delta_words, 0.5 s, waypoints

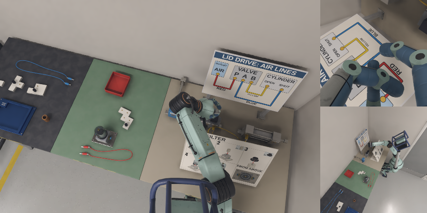R 270 1077 421, 76 64 11, -58 59 56, 26, tips 0 28 102, 15 9 146, -15 8 146. Base. Camera 1408, 0 92 38, 100 0 0

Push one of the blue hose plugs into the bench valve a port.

R open 1i500500500m500500500 B502519500
